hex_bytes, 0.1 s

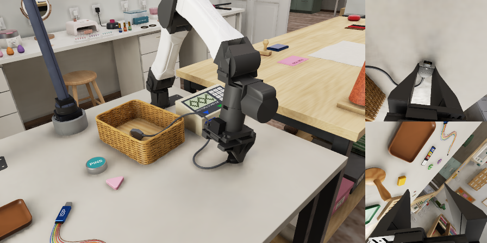R -449 322 352, 60 61 -51, 79 -56 26, 75. L 118 434 585, -15 99 -7, 55 2 -84, 31. Camera 448, -2 49 87, 100 4 0

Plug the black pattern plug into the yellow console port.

8008008008008008000007F37F47C17F7800733B80
